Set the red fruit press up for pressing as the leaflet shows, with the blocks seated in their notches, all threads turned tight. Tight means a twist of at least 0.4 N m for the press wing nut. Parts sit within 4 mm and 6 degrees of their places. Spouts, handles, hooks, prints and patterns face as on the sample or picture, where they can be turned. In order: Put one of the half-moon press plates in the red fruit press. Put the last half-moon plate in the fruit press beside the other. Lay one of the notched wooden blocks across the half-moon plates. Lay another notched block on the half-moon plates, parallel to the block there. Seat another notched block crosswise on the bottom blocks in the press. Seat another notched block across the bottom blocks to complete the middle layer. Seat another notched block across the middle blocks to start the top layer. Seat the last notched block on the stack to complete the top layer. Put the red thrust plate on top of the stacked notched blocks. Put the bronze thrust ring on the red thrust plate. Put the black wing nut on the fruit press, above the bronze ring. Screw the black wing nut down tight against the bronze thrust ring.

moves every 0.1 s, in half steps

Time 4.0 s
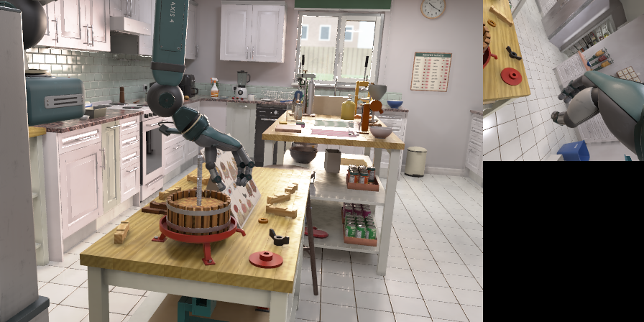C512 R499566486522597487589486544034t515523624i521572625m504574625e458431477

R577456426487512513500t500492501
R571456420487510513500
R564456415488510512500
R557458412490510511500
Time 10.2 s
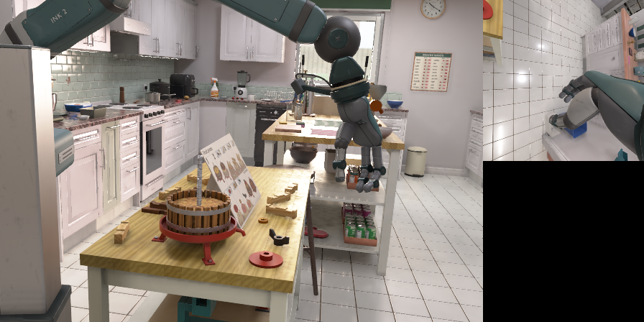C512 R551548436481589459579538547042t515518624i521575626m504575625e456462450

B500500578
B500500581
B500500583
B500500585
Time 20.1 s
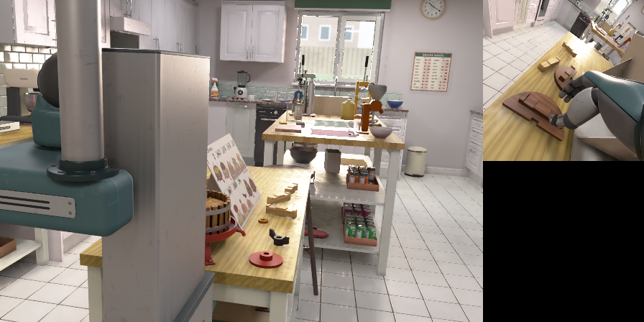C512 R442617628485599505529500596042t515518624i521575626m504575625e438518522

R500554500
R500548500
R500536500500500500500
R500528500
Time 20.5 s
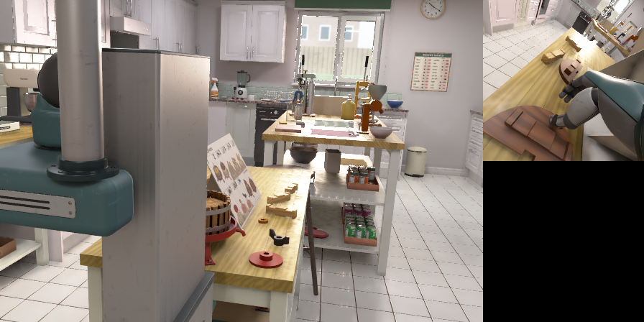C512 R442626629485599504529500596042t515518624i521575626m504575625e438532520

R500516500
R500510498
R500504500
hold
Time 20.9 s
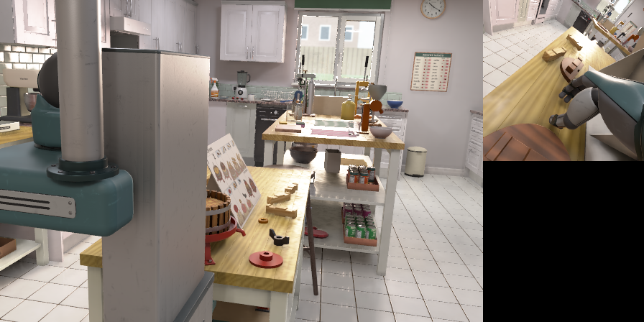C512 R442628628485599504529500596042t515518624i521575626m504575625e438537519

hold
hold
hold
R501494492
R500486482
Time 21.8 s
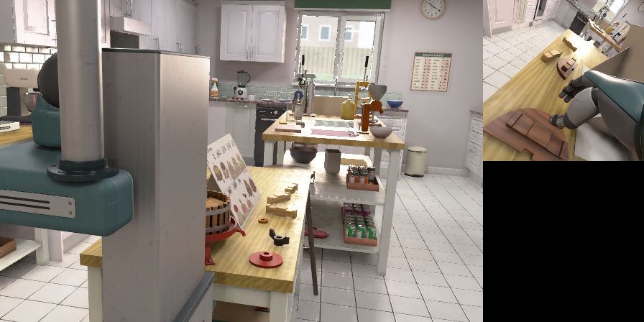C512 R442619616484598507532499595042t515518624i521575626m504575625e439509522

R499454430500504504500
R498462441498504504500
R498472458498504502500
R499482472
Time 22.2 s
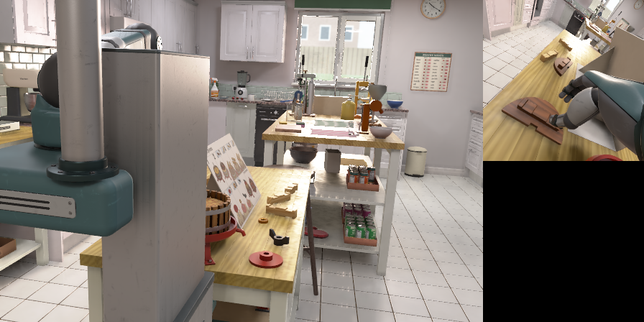C512 R442612605482598507534499594042t515518624i521575626m504575625e439492520

R499492486
hold
hold
hold
hold
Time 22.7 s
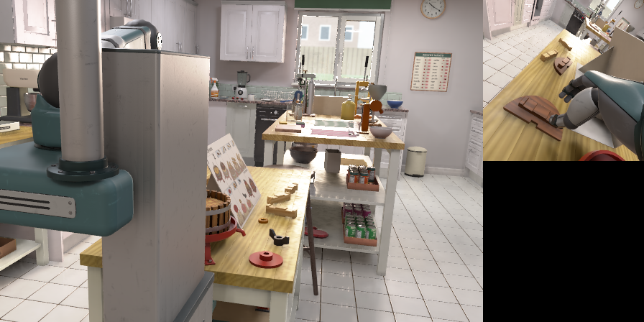C512 R442611604482598507534500594042t515518624i521575626m504575625e439490519

R498510500
R498524500500498500500
R498540502498498498500
R500552502498498498500
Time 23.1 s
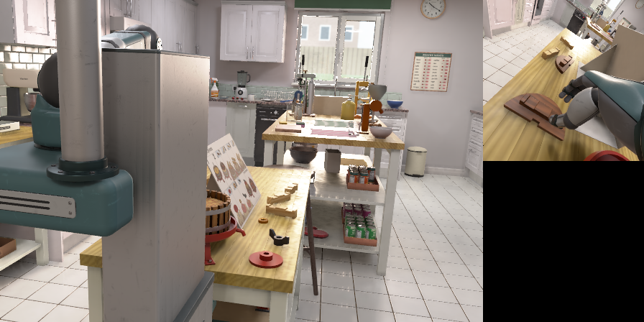C512 R442616604483598506533500594042t515518624i521575626m504575625e439494520

R500554502500498498500
R500548500
R500536498
R500526498
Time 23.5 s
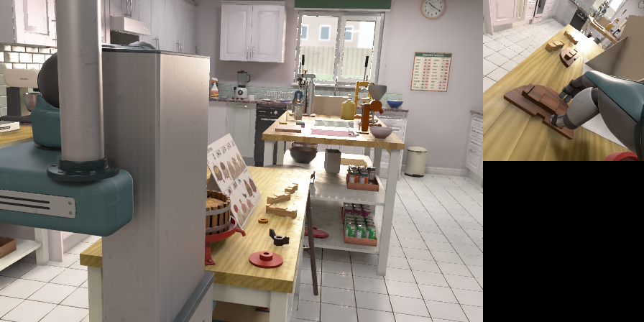C512 R442625604483598505533500595042t515518624i521575626m504575625e439503522

R500516500
R500510500
hold
hold
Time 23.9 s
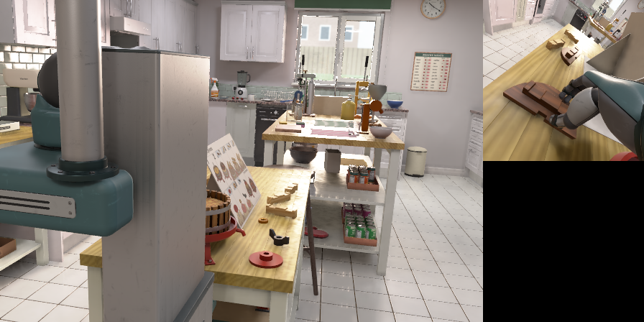C512 R442628605483598506532500595042t515518624i521575626m504575625e439505522

hold
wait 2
R498498498498500500500t500513500i500488500m500489501
R498494498
R498494498t500512500i500488500m500488500
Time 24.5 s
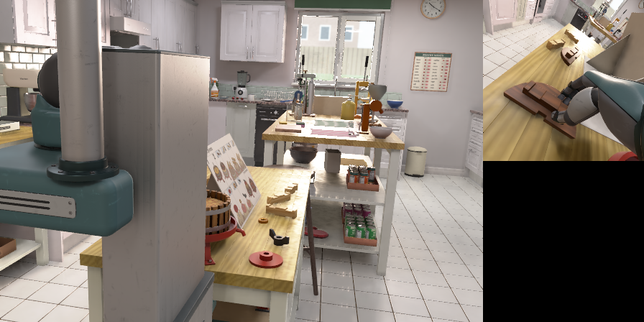C512 R442627604483598505532500595026t515526625i521567626m504567626e439504522

Rt501509497i500493498m500497498
Rt502522492i499486495m500494497
Rt504535484i499478490m500490495
Rt504536483i499476490m500489495
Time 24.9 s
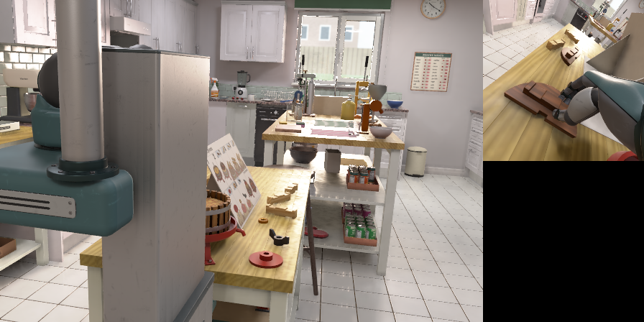C512 R442627604483598505532500595018t515531624i521564625m504565625e439504522

Rt505537483i499474489m500487495
hold
hold
R500496500t505535483i502475489
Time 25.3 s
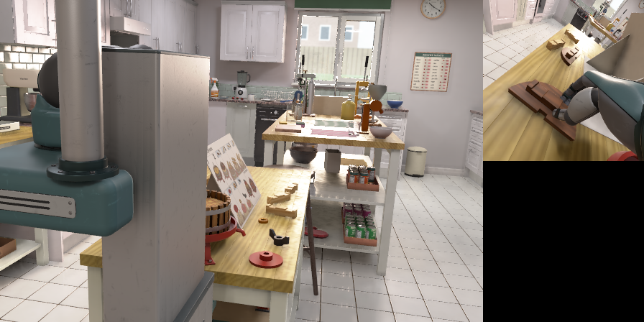C512 R441627604483598505532500595017t515531624i517564625m503563625e439504522

R500490500t504533485i503477491m501490496
R500480500t502530487i501478492m501491497
R500468500t502529488i496481493m501491496
R500452500t502527489i498482493
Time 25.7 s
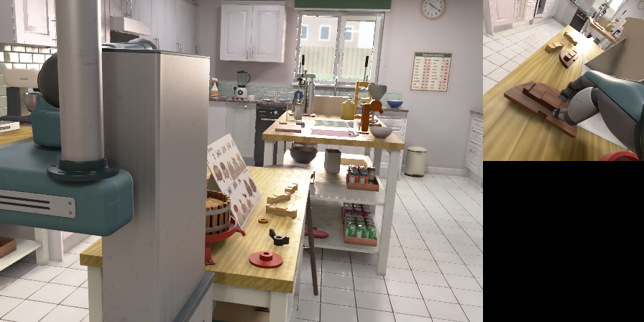C512 R442622604483598505532500595018t515531624i521564625m504564625e439500522

R500436500t502525490i499483493m501492496
R500420502t502524491i499483494m501492497
R498408500
R498398500t502527490i499481493m500491497
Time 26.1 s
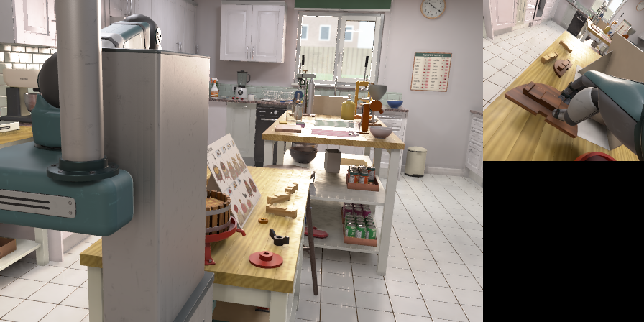C512 R442605604483598506532500595018t515531624i521564625m504564625e439487519

R498392500t502527489
R500390502
R500390502
R500388502
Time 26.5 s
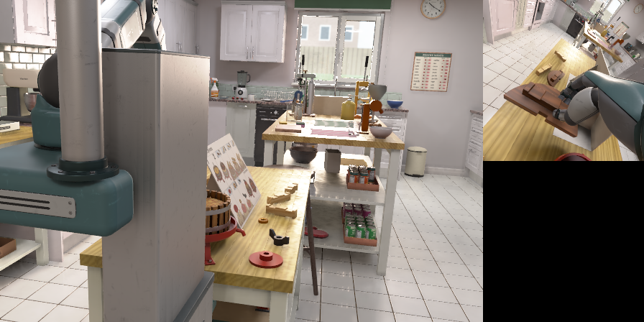C512 R442581605483598506532500595018t515531624i522563625m504565625e438470511

R502392500
R514400501498502500500
R530412501498506500500
R550426503500510500500
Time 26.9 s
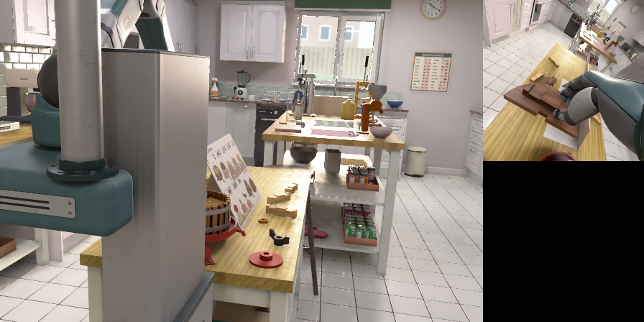C512 R446561605484598505535501594018t515531624i522563625m504565625e439459504

R568440505500512500500
R586454505500514500500
R598464506500516500500
R606470505500516500500
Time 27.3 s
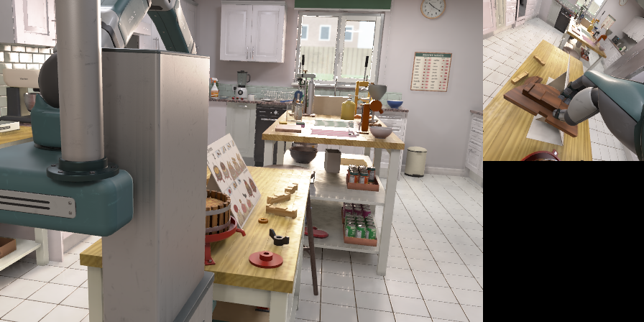C512 R465552606484598507545501589018t514531624i522563625m504565625e445456500

R610470505500516500500
R610470505500516500500
R608470505500516500500
R606472503500516500500
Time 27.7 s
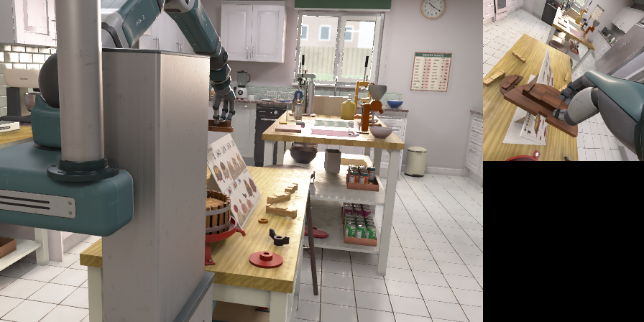C512 R487546607485598509555501583018t514531624i522563625m504565625e453459500

R600474504500514500500
R586478503500512500500
R570480503502510498500
R548486501502506498500t504527489
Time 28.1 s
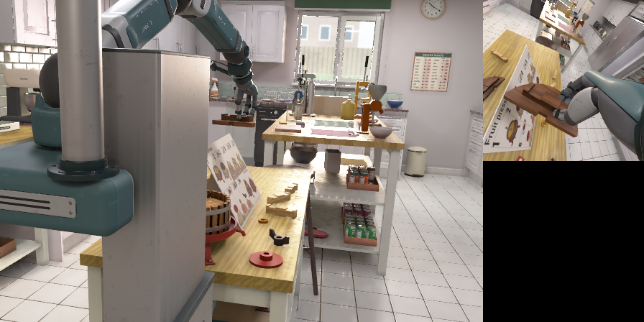C512 R504541608486598510562501579018t514531624i522564625m504565625e460464501

R532490499500504500500
R516496500500502500500
hold
hold
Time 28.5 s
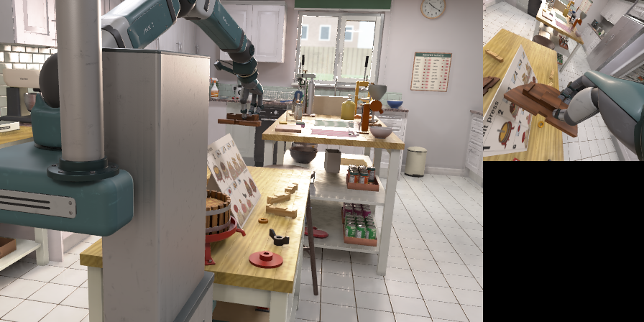C512 R507541608486599510563501578018t515531624i522564625m504565625e462465502

hold
hold
hold
B504500502
B514500508
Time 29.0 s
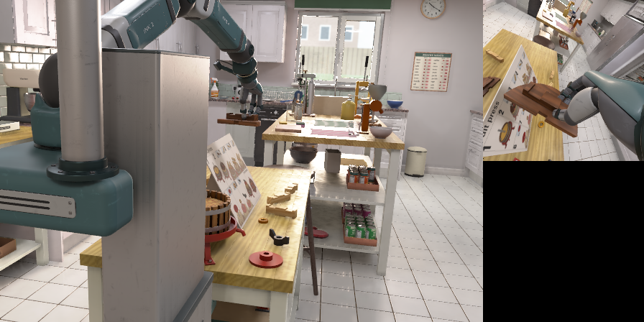C512 R506541609486598510563501578018t515531624i522564625m504565625e461465502

Ri498480492 B529500516
B543501524
R490498501 B553502531
B558502533
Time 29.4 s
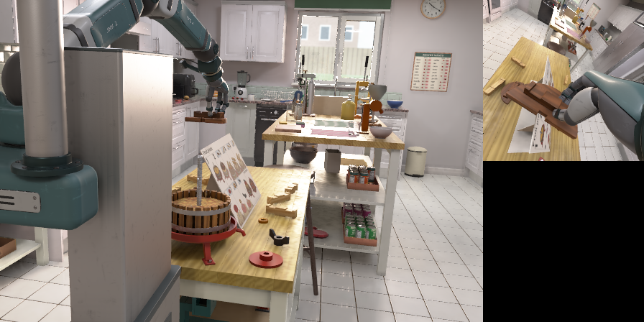C512 R473541617485598509556501583018t515531624i519564625m504564625e441465506

B559502531
B554501529
B546501525
B534501519
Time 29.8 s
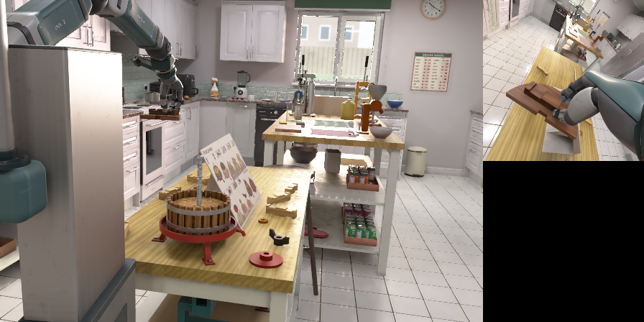C512 R436541622485599508550501587018t515531624i519564625m504564625e412465509

R506498500 B519500511
B507500501
B505500492
B510500483
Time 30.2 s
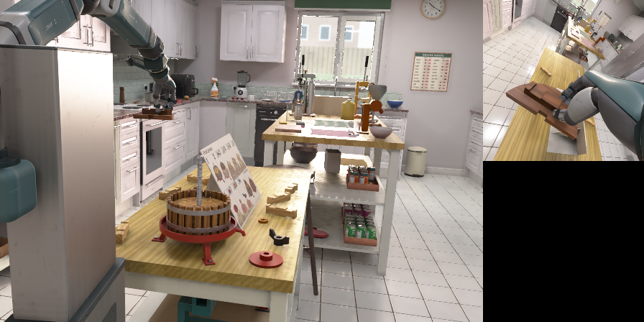C512 R434541622485598508549501587018t515531624i519564625m504564625e406465509

B518500475
R494498499 B525499467
B531499459
B536499452
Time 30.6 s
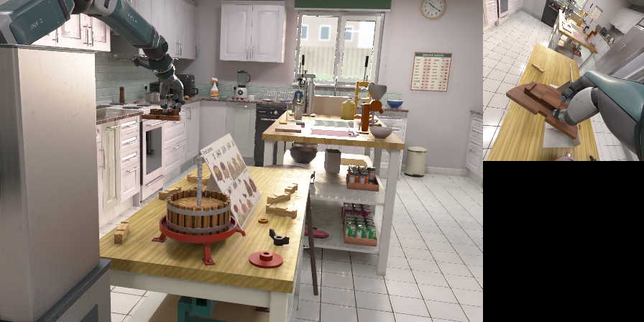C512 R441541618486599509558501581018t515531624i519564625m504564625e402465509

B541498446
R498498500 B546497437
B550497432
R500500500t502528489 B553497430
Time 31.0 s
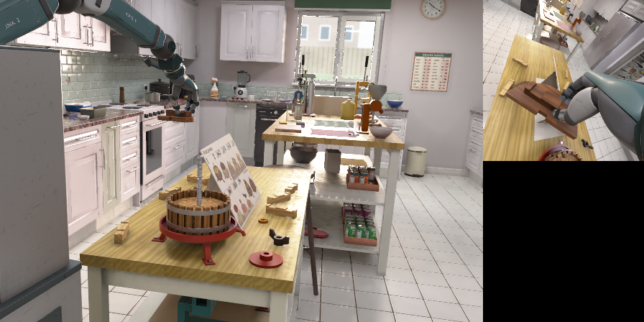C512 R453541612487599512571501571018t515531624i519564625m504564625e396465511

B557496425
R500500500 B560496420
B561495419
B562495417
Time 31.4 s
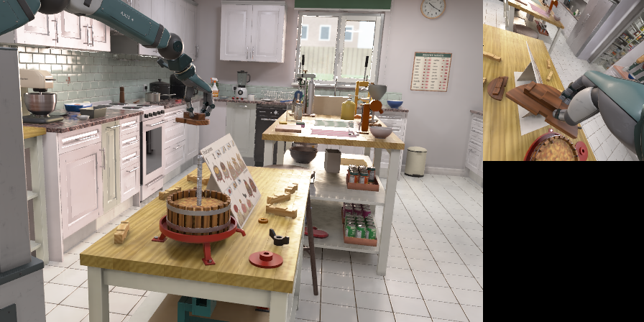C512 R468541597491599514587501549018t514531624i519564625m504564625e388465514

B563495417
B563495418
B563495417
B562495418
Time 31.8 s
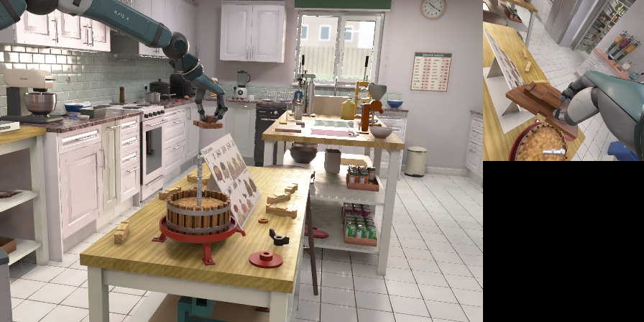C512 R478541580495599516596501526018t514531624i519564625m504564625e380465520

B559495422
B556495426
B554496430
Rt502527489i501480492m501492497 B551496435
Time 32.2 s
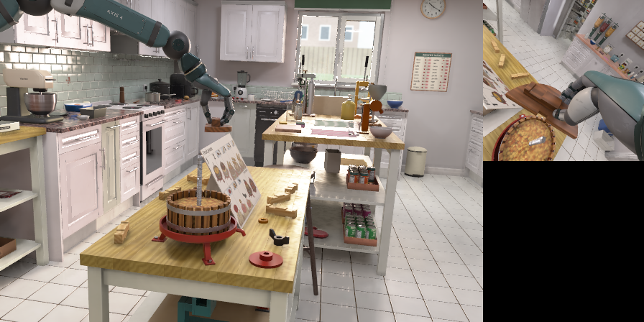C512 R484541564499599517600501505018t514531624i519564625m504564625e374465526

B546497440
B541497447
R503500500 B536498454
B530498461
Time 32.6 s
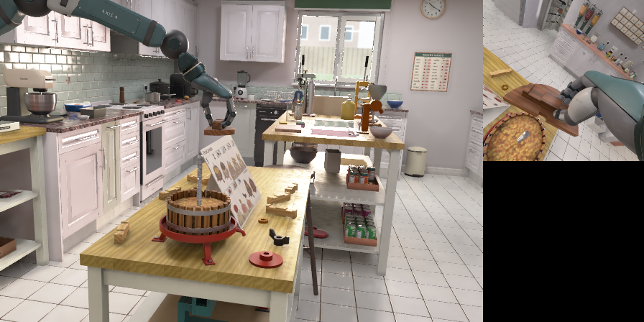C512 R485541552501599517599501489018t513531624i521563625m504565625e371465532

B524498469
Rt504528489i499480492m500490497 B518499476
R498498499 B512499485
R498498503 B506499492
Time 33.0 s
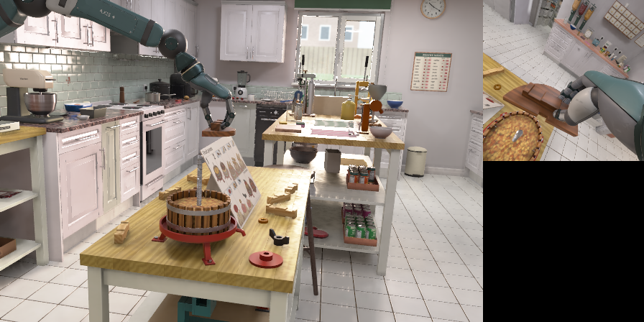C512 R485541548502599517599501483018t513531624i521563625m504565626e370465535

hold
Rt504527489i499481492m500491496
hold
Rt504526490i499481493
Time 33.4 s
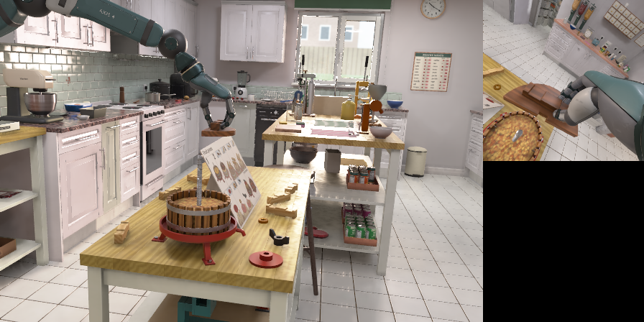C512 R485541548502598517598501483018t514531624i521563625m504565625e370465536

Rt505527489i499480492
Rt505529489m501491497
hold
hold
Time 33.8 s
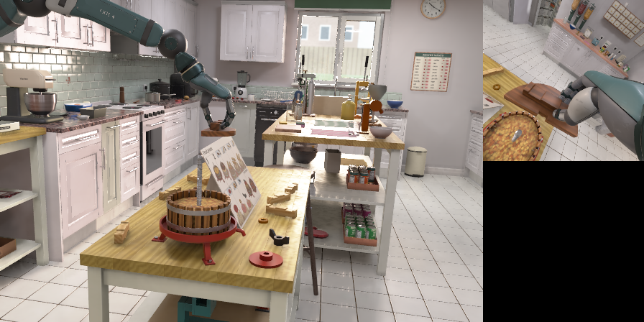C512 R485541547502599517598501482018t514531624i521563625m505565625e370465535

hold
B500500500
Rt504528489
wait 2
R500510500t504527490i500481493
R499524502
R499544502503502499500
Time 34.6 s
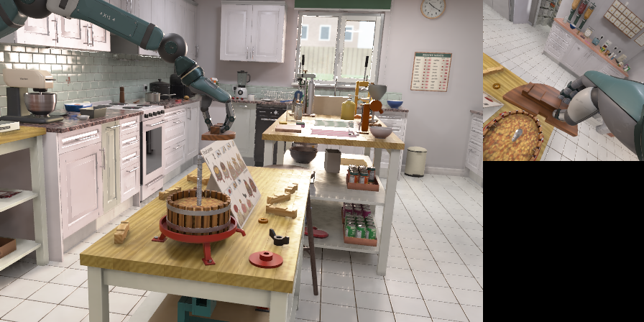C512 R485543547502599517598501482018t514531624i522563625m505565625e371466535

R499562504503504499500
R498584506504504501500
R500596507506506499500t505526490i498482493m499492497
R498602506
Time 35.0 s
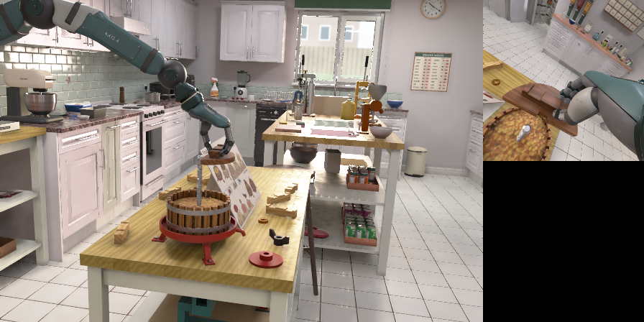C512 R485563549503598520598501479018t515531624i522563625m504565625e374472536

R495600507504504498500
R493590510
R490576510503502499500
R490556510
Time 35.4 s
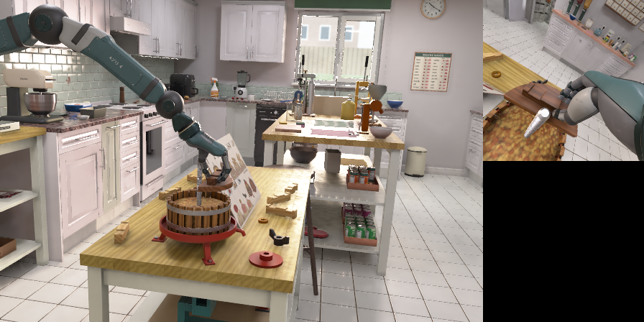C512 R484581550504597522597501477018t515530624i522563625m504565625e378482537

R490538508
R491522506
R494514505500500500500
hold
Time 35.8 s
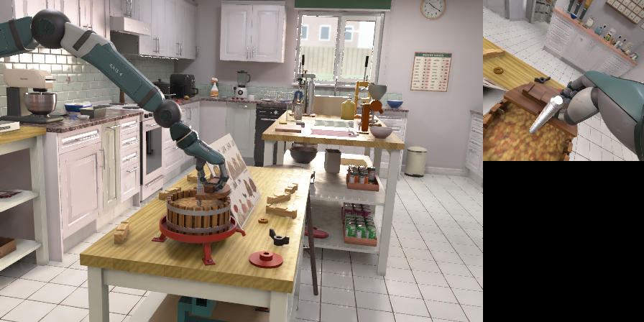C512 R483586552504597523597501477018t515530624i522563625m504565625e379484538

hold
hold
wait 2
R497500501
R494502501
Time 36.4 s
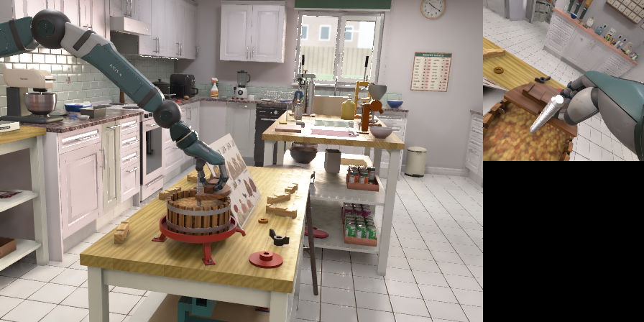C512 R482586552504597523597501477018t515530624i522563625m504565625e379484538

R494504501
R493506503
R492508502
R492506502
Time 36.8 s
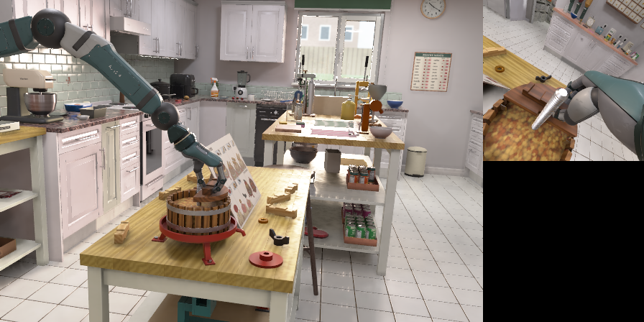C512 R481587552504597523597501477018t515530624i522563625m504565625e379484538

R493508500
R494510501
R497510501
R499510502500498500500
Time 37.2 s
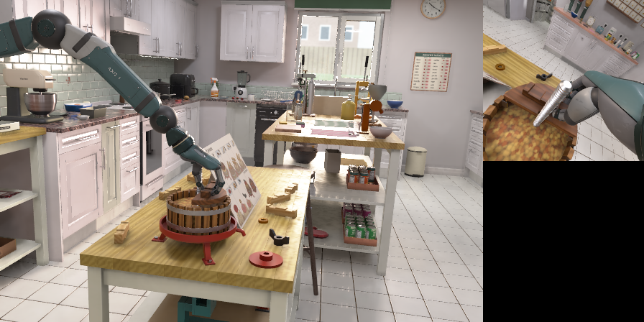C512 R480590552504597523597501478018t515530624i522563625m504565625e379484538

R500510500
R500510500500500500500
R500510500
R500512500
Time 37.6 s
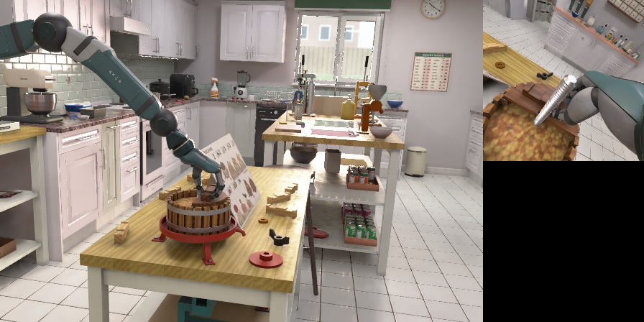C512 R480592552504597522598501478018t515530624i522563625m504565625e380486538

R499512502
R499510502
R500510500
R500510500
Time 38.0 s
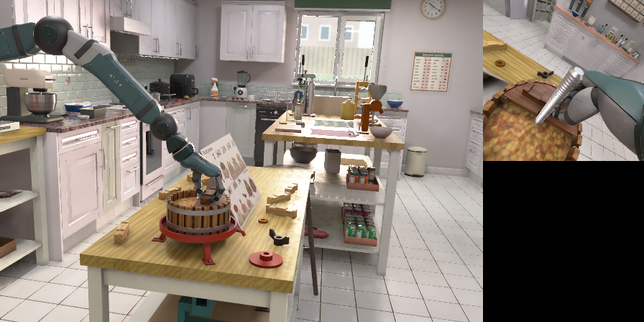C512 R480595552504597522598502478018t515530624i522563625m504565625e381488538

R500510500
R500510500
R500510500
R500508500
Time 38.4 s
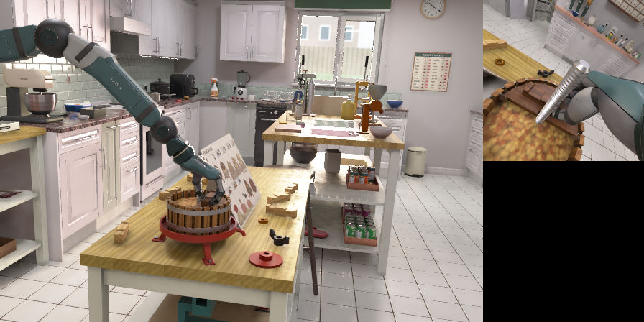C512 R480596552504597522598501478018t515530624i522563625m504564625e381490538

R499508502
hold
R500500500t504527489i498481492m501492497
hold
hold
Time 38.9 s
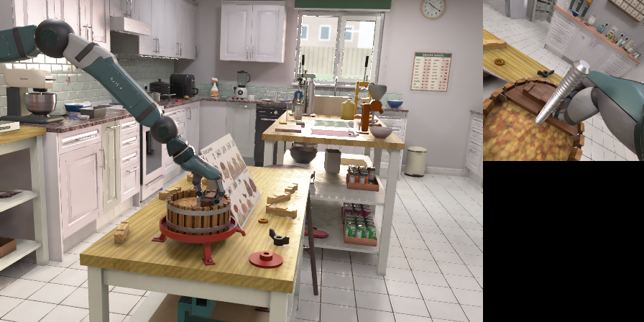C512 R480596552504597522598501478018t515531624i521563625m504564625e381490538

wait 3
R499502502t502517495i499488496m500495499
Rt500503500i500498500m500499500
Rt500498500i500502500m500502500
Rt500496500i500504500m500504500
Rt500493500i500507500m500507500
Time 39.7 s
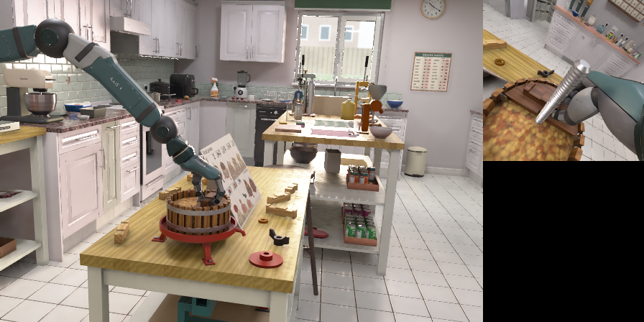C512 R480596552504597522598501478023t515528624i521566625m504566625e381490538

Rt500493500i500507500m500508500
Rt500495500i500504500m500508500
Rt500498500i500501500m500507501
hold
